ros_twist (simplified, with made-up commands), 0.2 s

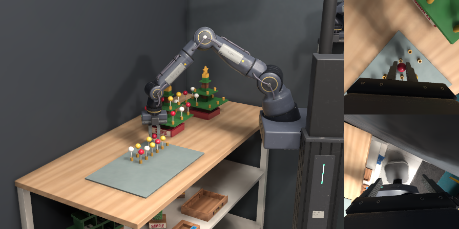R 358 -118 360, 0 0 -100, 0 -100 0, 110. L 10 706 59, 7 1 -100, 20 -98 0, 23. Base. Camera -2098 464 962, 93 7 -35, 8 -100 0

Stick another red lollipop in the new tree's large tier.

right_twist: {linear: {x: 0.000, y: 0.000, z: 0.000}, angular: {x: 0.00, y: 0.00, z: 0.00}}
right_gripper: {position: 0.110}
left_twist: {linear: {x: 0.004, y: 0.013, z: 0.066}, angular: {x: -0.33, y: 0.15, z: 0.00}}
left_gripper: {position: 0.019}
cmd_vel: {linear: {x: 0.000, y: 0.000}, angular: {z: 0.00}}
